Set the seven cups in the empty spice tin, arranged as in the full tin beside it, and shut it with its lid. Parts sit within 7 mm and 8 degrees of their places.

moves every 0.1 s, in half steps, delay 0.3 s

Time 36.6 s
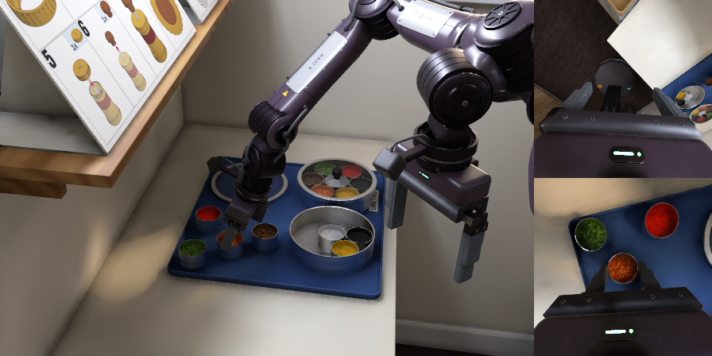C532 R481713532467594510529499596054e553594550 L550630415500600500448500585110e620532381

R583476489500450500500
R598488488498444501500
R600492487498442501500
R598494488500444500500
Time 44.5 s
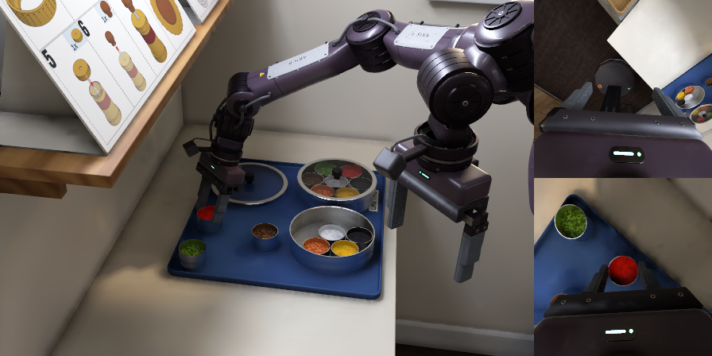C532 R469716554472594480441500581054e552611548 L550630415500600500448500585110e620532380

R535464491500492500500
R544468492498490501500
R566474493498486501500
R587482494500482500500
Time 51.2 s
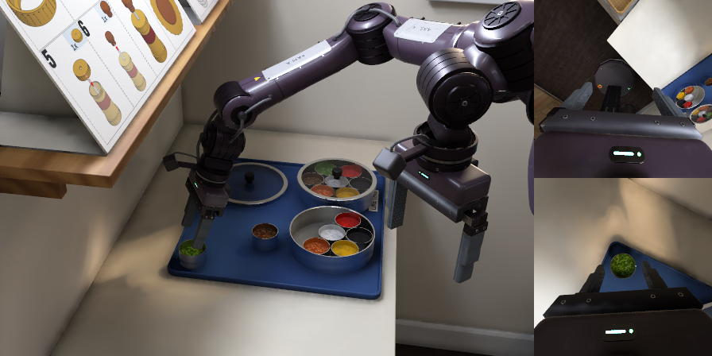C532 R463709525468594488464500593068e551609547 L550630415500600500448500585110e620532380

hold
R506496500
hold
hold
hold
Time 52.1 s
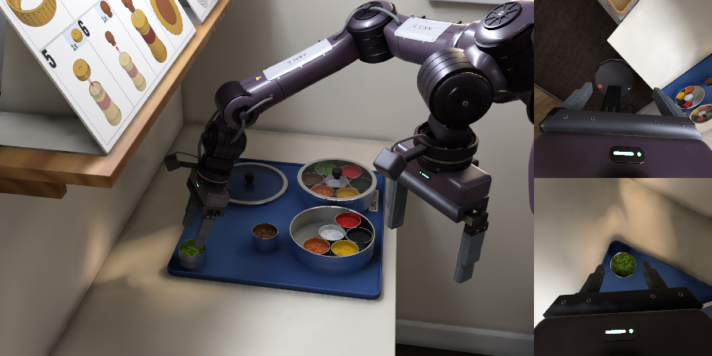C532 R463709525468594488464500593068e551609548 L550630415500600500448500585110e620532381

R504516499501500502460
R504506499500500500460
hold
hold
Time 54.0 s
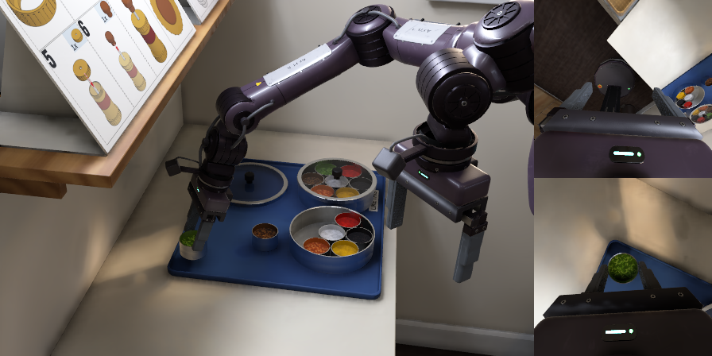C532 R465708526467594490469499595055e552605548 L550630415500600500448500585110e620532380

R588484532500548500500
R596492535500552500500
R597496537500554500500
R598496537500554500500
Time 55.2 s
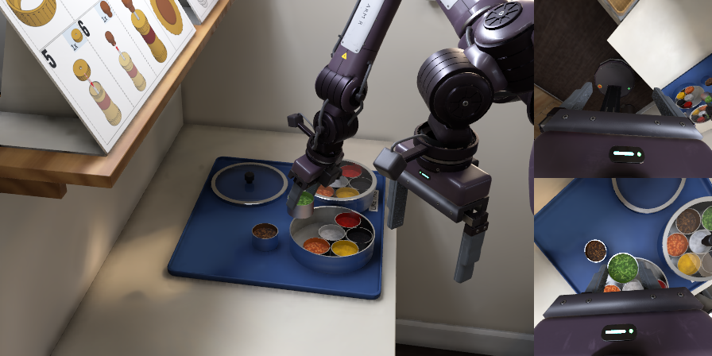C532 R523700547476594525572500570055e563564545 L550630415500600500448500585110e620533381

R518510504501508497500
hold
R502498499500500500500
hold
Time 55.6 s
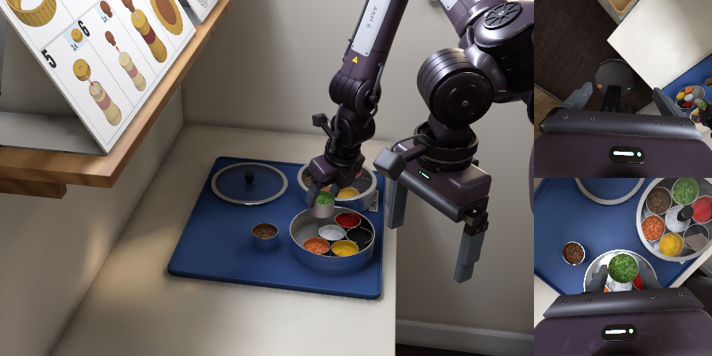C532 R530703550480594528581499559055e563565545 L550630415500600500448500585110e620533381

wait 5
R501504502
R499512504
R499518504
R499524504
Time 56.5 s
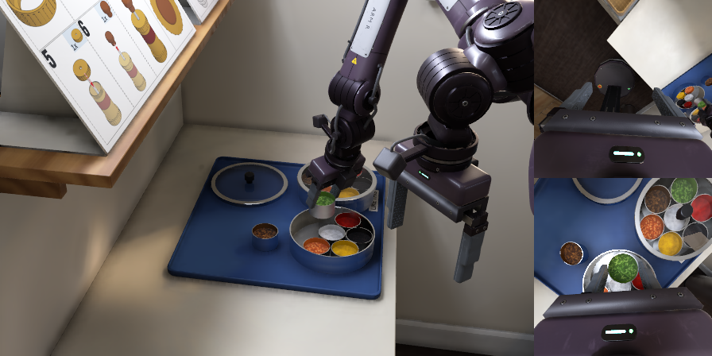C532 R530703550480594528581499559055e563565546 L550630415500600500448500585110e620533381

R501532504
R504538501
R506534500
R506528500500500500510
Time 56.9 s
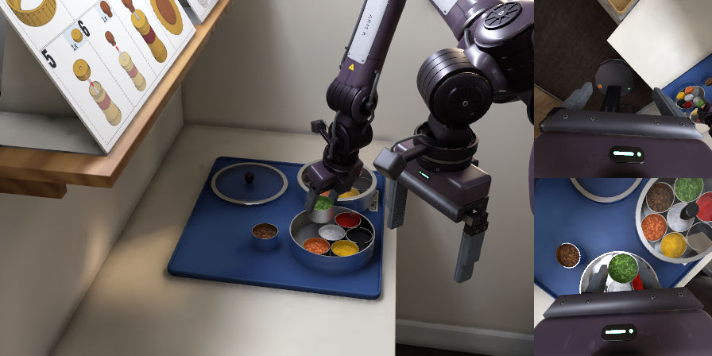C532 R530708551480594528581499559055e560571547 L550630415500600500448500585110e620533381

R504516501500500500503
hold
hold
hold
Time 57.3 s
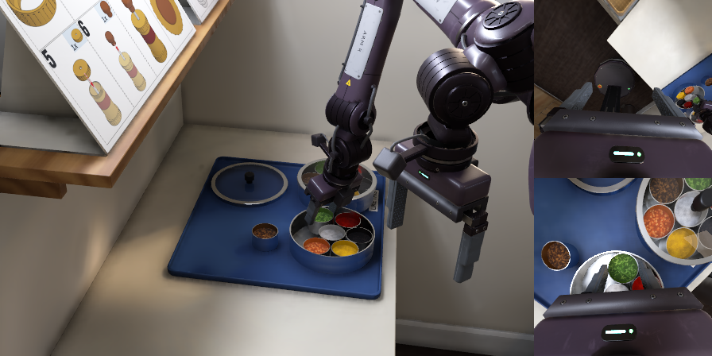C532 R530715551480594528581499559055e558577548 L550630415500600500448500585110e620533381

hold
hold
hold
hold
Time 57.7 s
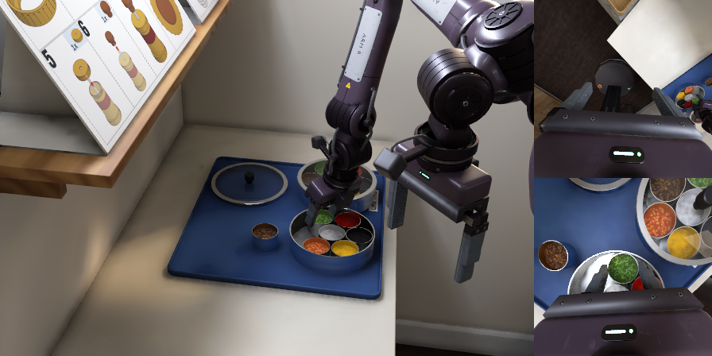C532 R530716551480594528581499559056e558577549 L550630415500600500448500585110e620533381

hold
R502470499
R497444497501496502510
R465446487501478502500
R431462474500458500500
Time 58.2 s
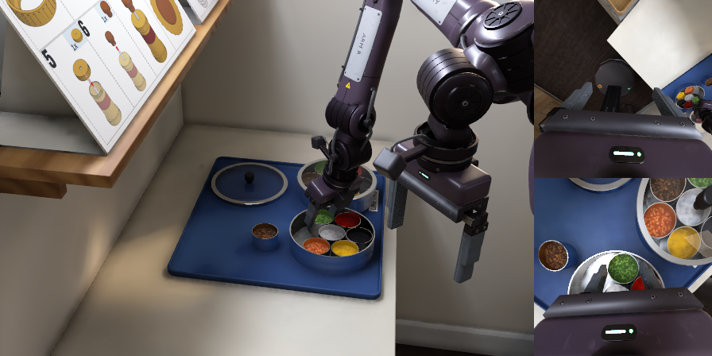C532 R530714551480594528581499559058e559575548 L550630415500600500448500585110e620533381

R409480467499448498500
R402494465500444500500
R414502468498448501500
R430506472498456501500
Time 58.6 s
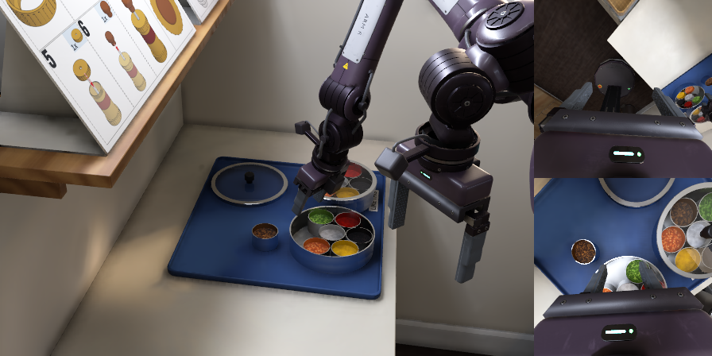C532 R517705546473594522562499578068e560569546 L550630415500600500448500585110e620533381

R453512481500468500500
R470514488501480502500
R487508494
hold
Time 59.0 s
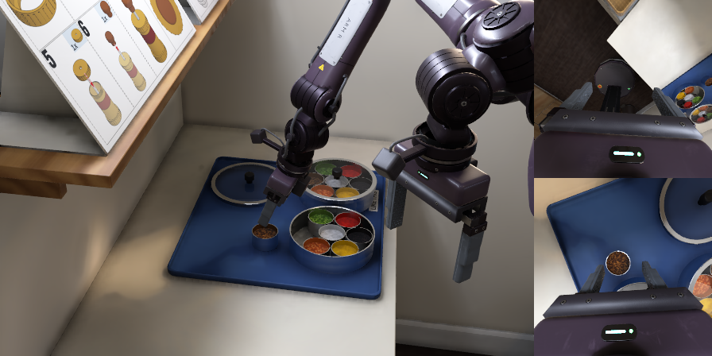C532 R500707541468594511532500595068e557575547 L550630415500600500448500585110e620533381

R502498499500500500500
hold
hold
R504514501
R504530501
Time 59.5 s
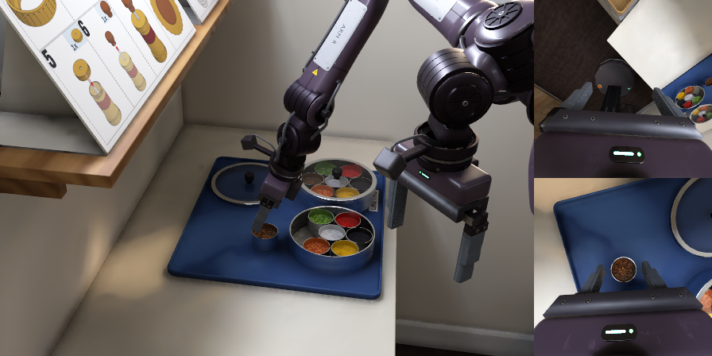C532 R498709540467594510529500596068e556577548 L550630415500600500448500585110e620533381

R503536501
R500530500500500500460
R502516499500500500460
R504506499501500502460
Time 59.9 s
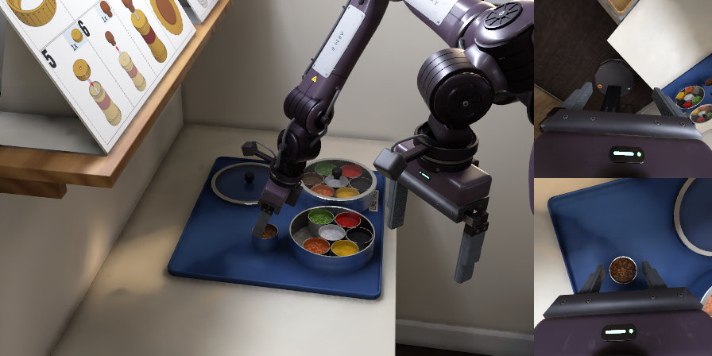C532 R498714540467594510529500596068e555582548 L550630415500600500448500585110e620533381

R504500499501500502460
R504498499500500500490
R502500499500500500490
R502498499500500500490
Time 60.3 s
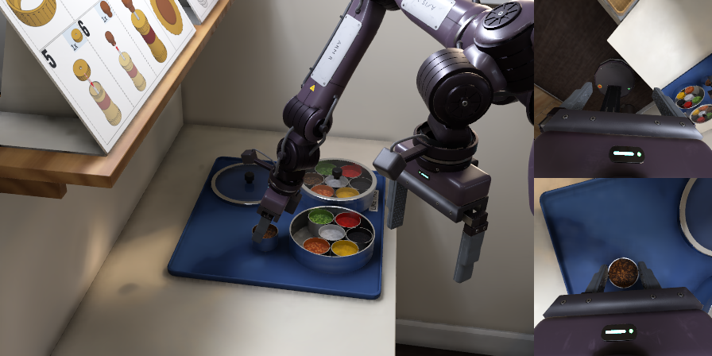C532 R498717540467594510529500596054e554585549 L550630415500600500448500585110e620533381

hold
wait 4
R502474499
R504448501
R511434500500498500500
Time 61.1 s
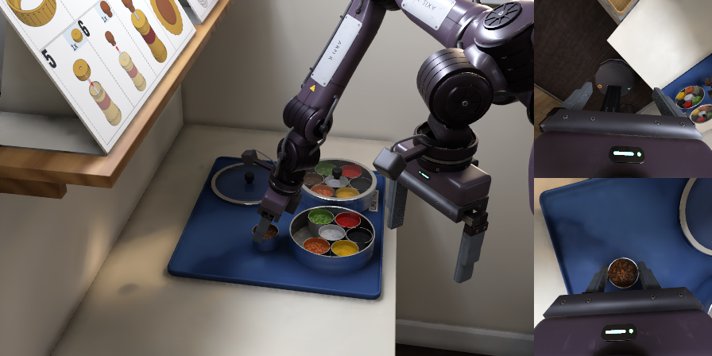C532 R498717540467594510529499596054e554585549 L550630415500600500448500585110e620533381

R523434498500496500500
R551450499500492500500
R577474500500488500500
R577490500500486500500
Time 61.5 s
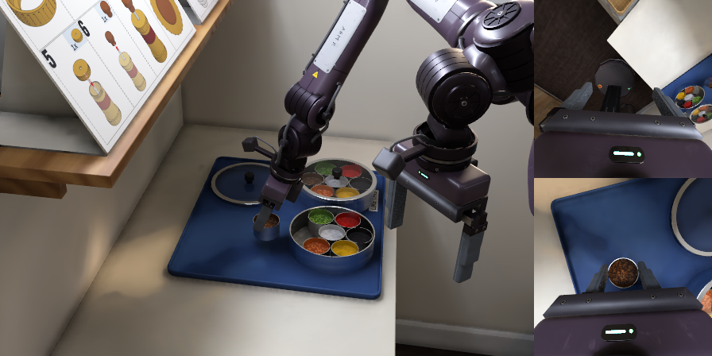C532 R499706540467594510528500596054e558572546 L550630415500600500448500585110e620533381

R566498499500488500500
R549506499500492500500
R532512499500496500500
R517510500
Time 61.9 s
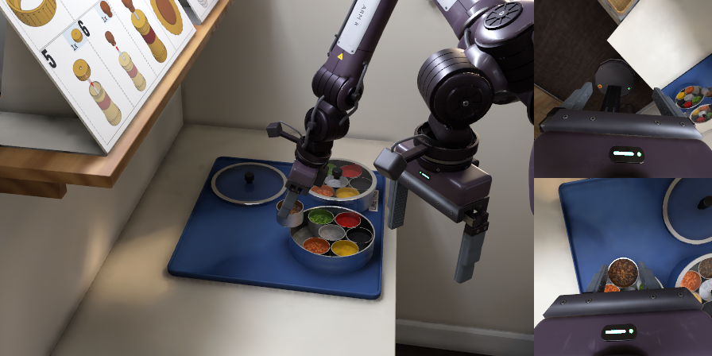C532 R514701540466594507519499598054e561563543 L550630415500600500448500585110e620533381

hold
hold
hold
R499502498
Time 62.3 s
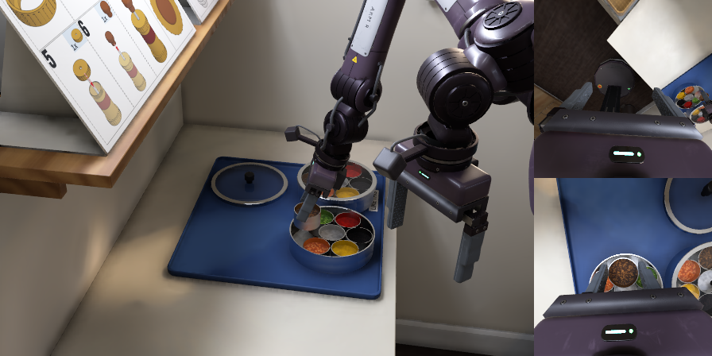C532 R520703540466594506516499599054e561564544 L550630415500600500448500585110e620533381

R497508499
R497516499
R498524501
R500532500
R502538499
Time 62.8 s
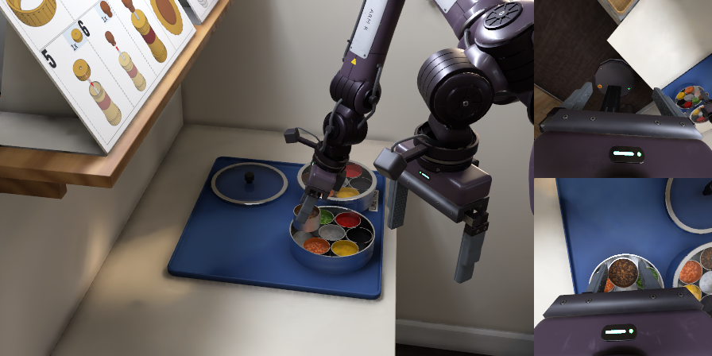C532 R519705540466594506516499599054e560566545 L550630415500600500448500585110e620533381

R504534499
R504528499500500500510
R503514501500500500504
R502502499
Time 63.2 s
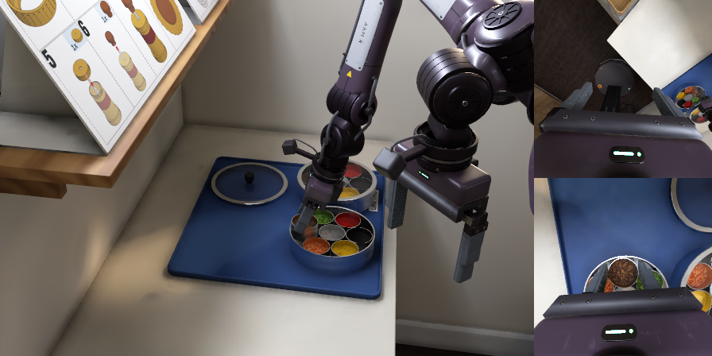C532 R519713540466594506516499599054e557574547 L550630415500600500448500585110e620533381

R502498499
hold
hold
hold
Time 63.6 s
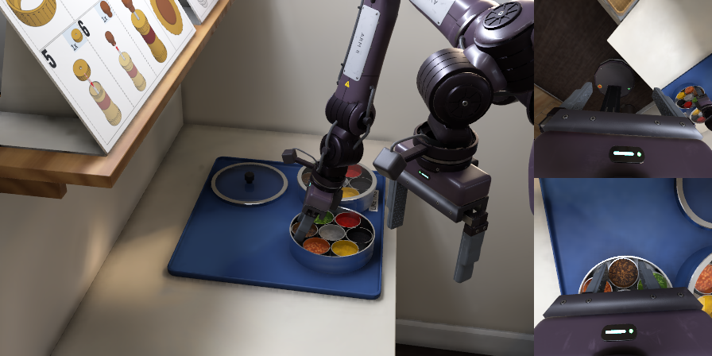C532 R519716540466594506516499599058e557576548 L550630415500600500448500585110e620533381

hold
hold
R502472499
R499448504500500500484
R488446530
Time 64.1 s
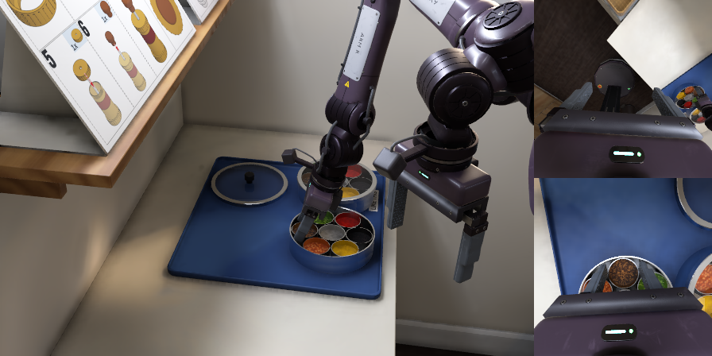C532 R519716540466594506516499599058e557576548 L550630415500600500448500585110e620533381

R474460558
R462480578
R457494586
R456498590
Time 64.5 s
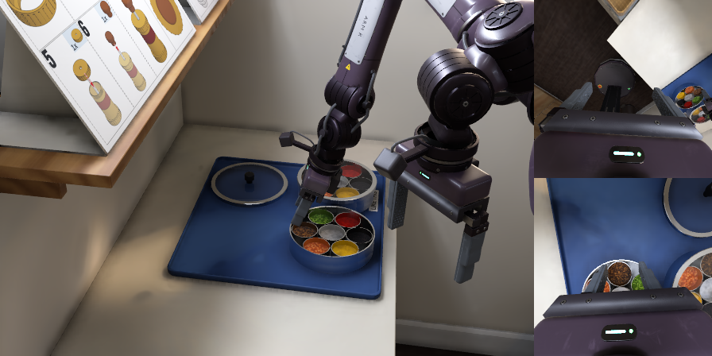C532 R515706546467594506516499599042e559567545 L550630415500600500448500585110e620533381

R458498590
R457496588
R457496588501500502500
R457496588
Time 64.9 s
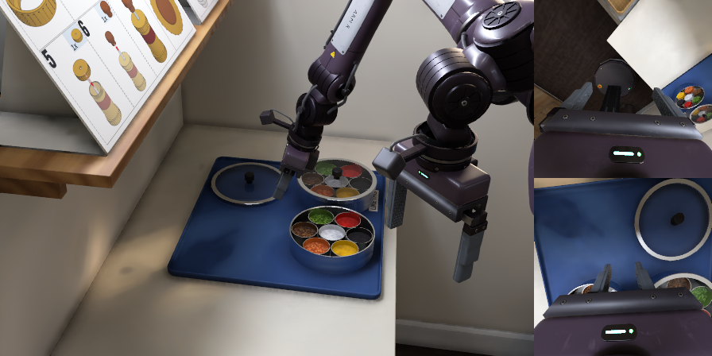C532 R505705567467594506516500599042e558571546 L550630415500600500448500585110e620533381

R461498585
R465502572
R472506559
R482512543
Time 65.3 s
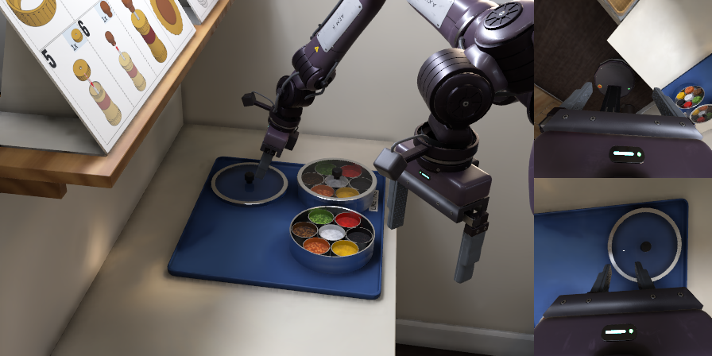C532 R495705586466594506516500599042e556581549 L550630415500600500448500585110e620533380

R491514527
R496508512
hold
hold
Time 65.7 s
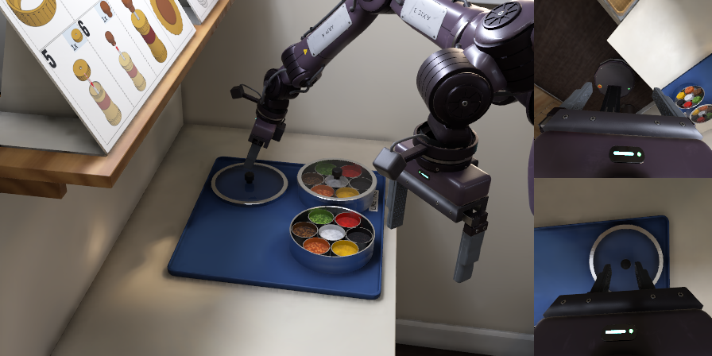C532 R490708596466594506516500599042e555591550 L550630415500600500448500585110e620533380

hold
hold
R502520499
R502542499
R504548499
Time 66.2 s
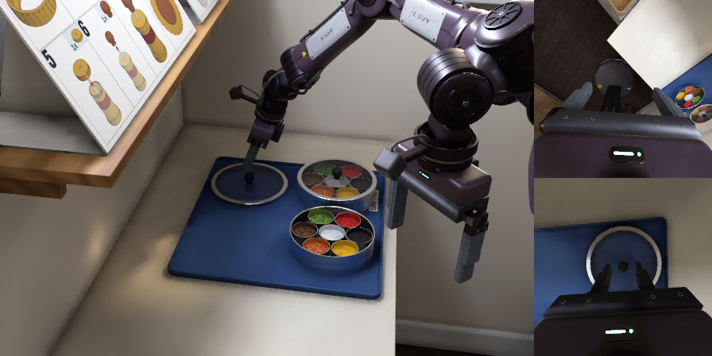C532 R490709597466594506516499599042e555591550 L550630415500600500448500585110e620533380

R503538501500500500460
R504522499500500500460
R504508499500500500460
hold
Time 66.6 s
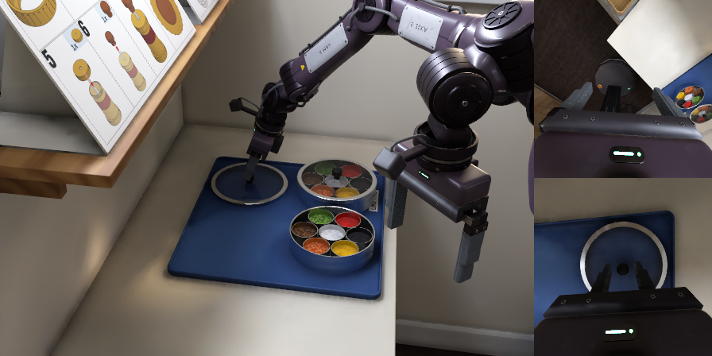C532 R489718597466594506516500599042e554601550 L550630415500600500448500585110e620533380

R503498497501500502466
hold
R504496499500500500500
hold
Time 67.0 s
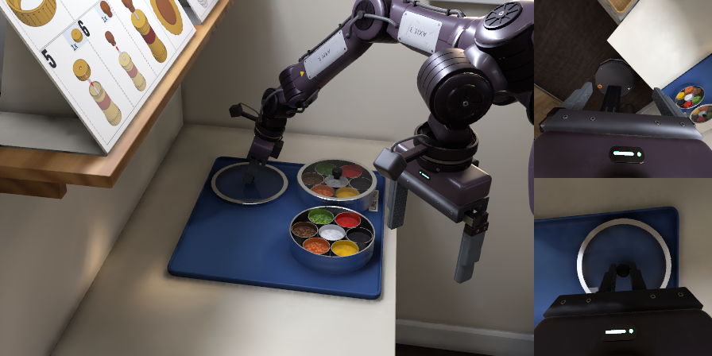C532 R489720597466594506516500599023e554602550 L550630415500600500448500585110e620533380

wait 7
R504470499
R504444499
R506428498
R510428488
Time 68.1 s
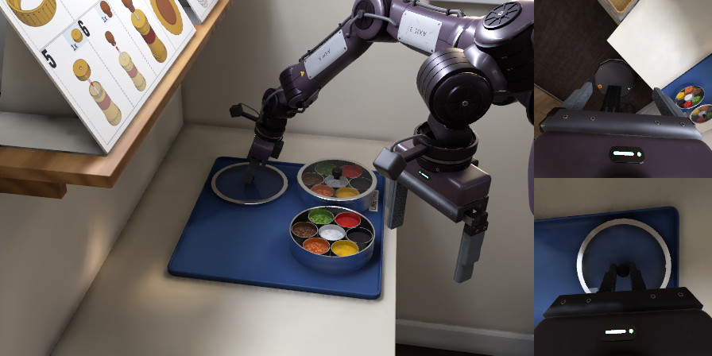C532 R490719597466594506516500599023e554600550 L550630415500600500448500585110e620533380

R526442467
R545464443
R557482428e516440492
R559490423
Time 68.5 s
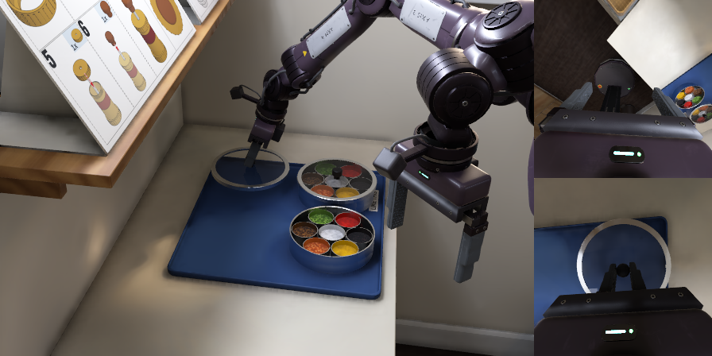C532 R491704595466594506516499599023e555584549 L550630415500600500448500585110e620532380

R563496422
R563496422
R561496421
R561496421
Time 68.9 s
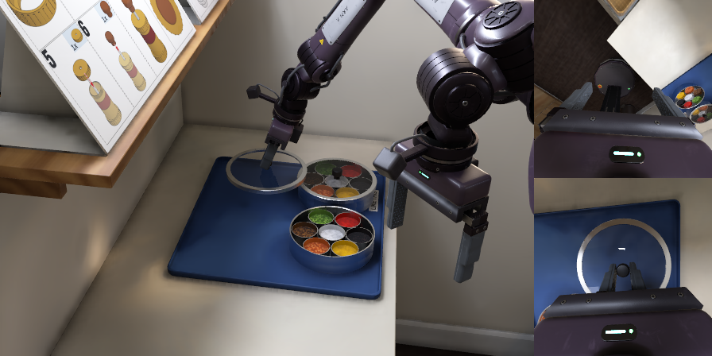C532 R503701579466594506516499599023e559570546 L550630415500600500448500585110e620532380

R563496422
R561496422
R559496423
R558496426
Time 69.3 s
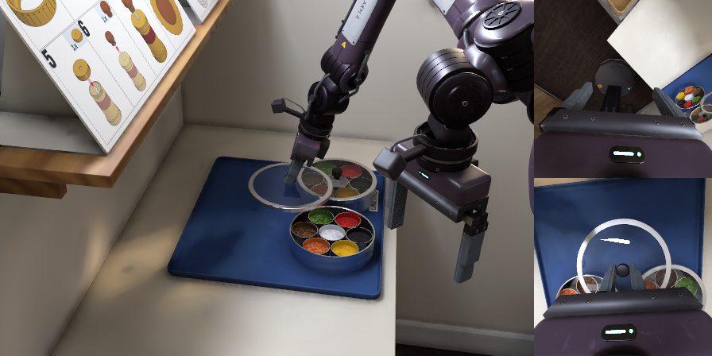C532 R516701561466594506516499599023e561563543 L550630415500600500448500585110e620532381

R551500437
R543506448
R531512461
R519514476
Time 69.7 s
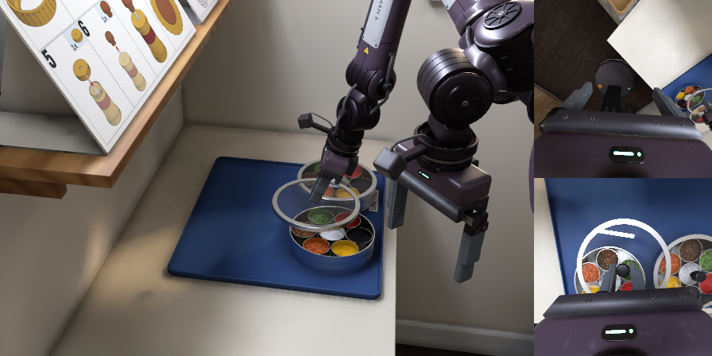C532 R529700545466594506516499599023e562560542 L550630415500600500448500585110e620532381

R511508490
hold
hold
hold
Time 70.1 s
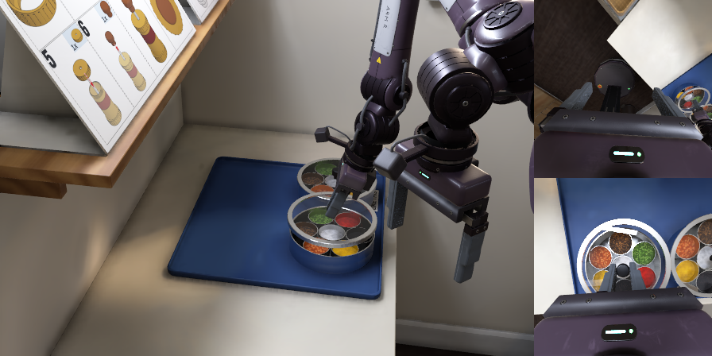C532 R534703538466594506516500599023e561562543 L550630415500600500448500585110e620532381

hold
R502498499
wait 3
R502512499
R500524500
R500524500
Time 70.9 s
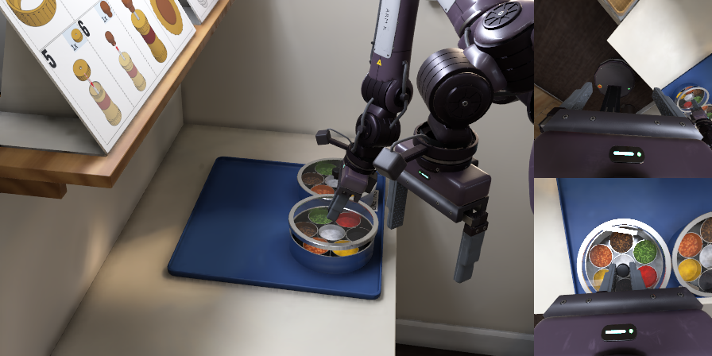C532 R535703537466594506516500599023e561562543 L550630415500600500448500585110e620532381

R502520499
R504516499
R504512499
hold
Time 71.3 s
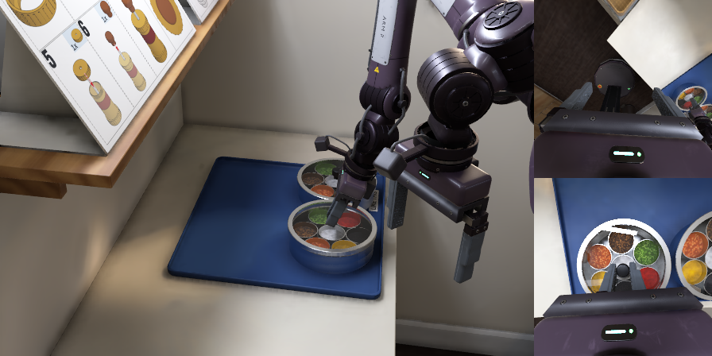C532 R534708537466594506516500599023e559568546 L550630415500600500448500585110e620532381

hold
hold
R503502501500500500527
R503500501
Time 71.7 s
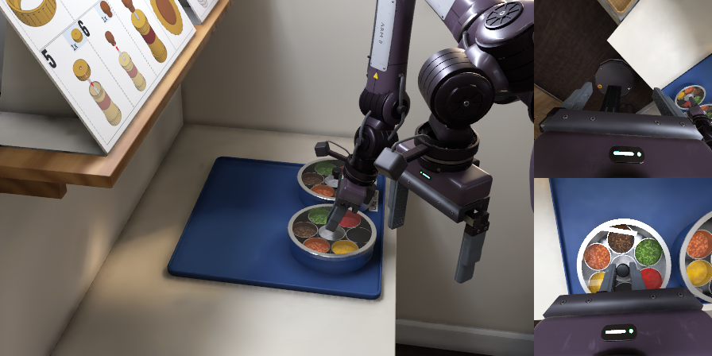C532 R534710537466594506516500599023e559569546 L550630415500600500448500585110e620532381

R503498501
R502494499
R504474499
R504454499
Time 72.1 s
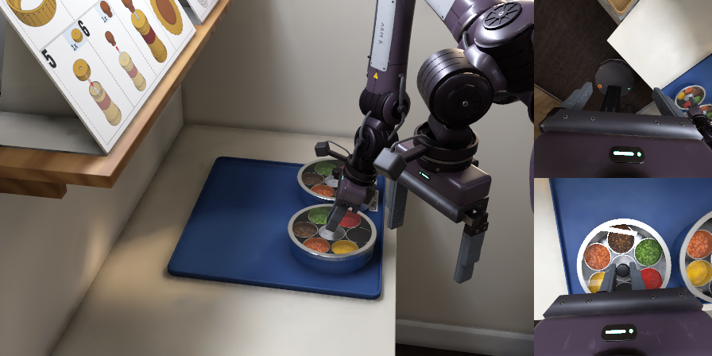C532 R534710537466594506516500599028e559569546 L550630415500600500448500585110e620532381

R499440498
R491432499
R484430502
R478434504
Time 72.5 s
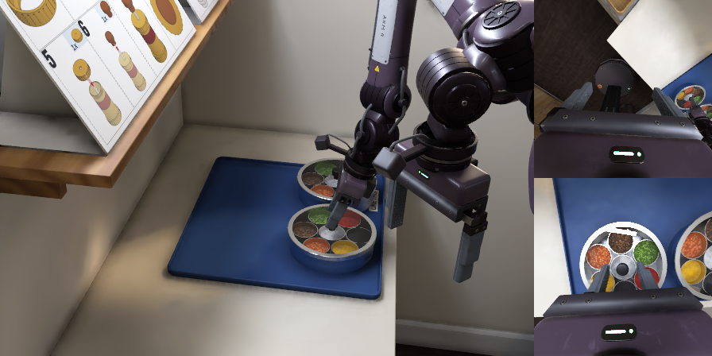C532 R534703537466594506516500599050e562560542 L550630415500600500448500585110e620532381

R480446503
R485460501
R492480501
hold
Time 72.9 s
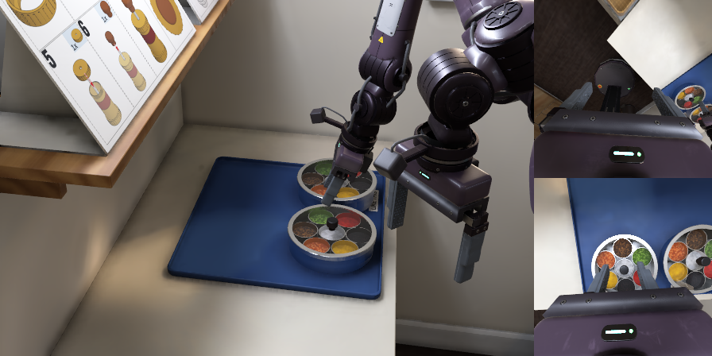C532 R530689538466594506516500599050e568548535 L550630415500600500448500585110e620532381

R503498501
hold
hold
hold
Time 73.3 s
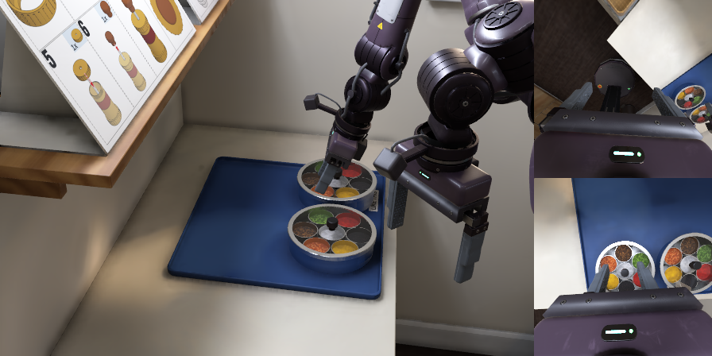C532 R528685538466594506516500599050e569546533 L550630415500600500448500585110e620532381

hold
hold
hold
hold
